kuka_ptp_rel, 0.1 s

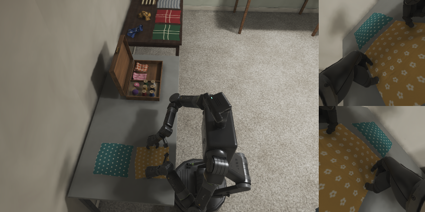R joints 54 32 -78 117 23 -82 69, 419 -48 819, 0 0 -100, 98 20 0, 26, tips 15 18 125, 15 75 125, 6 44 74, -10 40 66, -21 39 60. L joints 17 33 -33 126 16 -85 37, 406 158 819, 1 0 -100, -99 13 -1, 27, tips 15 -18 124, 15 -76 125, 6 -44 74, -10 -40 66, -21 -39 60. Torso joints 291. Base. Camera 286 742 2336, 6 -62 -78, -100 -7 -2

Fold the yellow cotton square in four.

R: PTP_REL {A1 -0.20, A2 0.02, A3 -0.10, A4 -0.02, A5 -0.25, A6 0.10, A7 0.07}
R: GRIP(26.6)
L: PTP_REL {A1 -0.05, A2 -0.05, A3 -0.06, A4 -0.32, A5 -0.10, A6 0.33, A7 -0.05}
L: GRIP(26.5)
